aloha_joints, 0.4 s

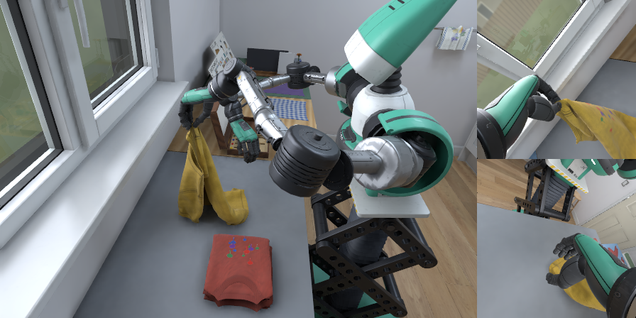R joints 81 54 -82 98 116 -88 -102, 411 -173 127, 4 5 -100, -78 62 0, 46, tips 15 16 124, 22 77 125, 4 77 125, -12 78 122, -28 80 109. L joints 116 38 -91 107 67 -68 53, 554 34 351, 19 1 -98, -92 36 -18, 0, tips 15 -44 121, 16 -59 126, 5 -57 126, -12 -50 122, -28 -52 109. Torso joints 233. Base. Camera 356 834 783, 7 -83 -56, -99 -11 4
[2.022, 0.668, -1.590, 1.870, 1.168, -1.184, 0.930, 0.00, 0.015, -0.044, 0.121, 0.016, -0.059, 0.126, 0.005, -0.057, 0.126, -0.012, -0.050, 0.122, -0.028, -0.052, 0.109, 1.407, 0.938, -1.435, 1.702, 2.030, -1.539, -1.774, 0.48, 0.015, 0.016, 0.124, 0.022, 0.077, 0.125, 0.004, 0.077, 0.125, -0.012, 0.078, 0.122, -0.028, 0.080, 0.109, 0.233, 0.000, 0.000, 0.000]

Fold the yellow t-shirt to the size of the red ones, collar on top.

[1.968, 0.586, -1.601, 1.721, 1.157, -1.054, 0.763, 0.00, 0.019, -0.070, 0.108, 0.020, -0.037, 0.117, 0.004, -0.046, 0.121, -0.012, -0.051, 0.122, -0.028, -0.053, 0.109, 1.387, 1.037, -1.443, 1.840, 2.028, -1.368, -1.625, 0.47, 0.015, 0.016, 0.124, 0.021, 0.077, 0.125, 0.004, 0.077, 0.125, -0.013, 0.077, 0.122, -0.028, 0.080, 0.109, 0.234, 0.000, 0.000, 0.000]
